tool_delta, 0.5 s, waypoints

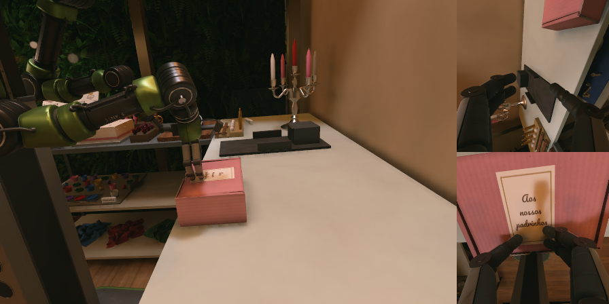R -102 241 608, 4 100 0, -1 0 -100, 32, tips 0 -25 146, 12 24 147, -12 25 146. L -187 141 852, 91 41 -1, -40 91 1, 54, tips 0 36 146, 12 -35 147, -12 -35 147. Base. Camera 331, -3 31 95, 100 8 0

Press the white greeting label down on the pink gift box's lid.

R503522459500505500505t500497500i500504500m500503500 L500500501500500500501t500500500i500500500m500500500 B500500500
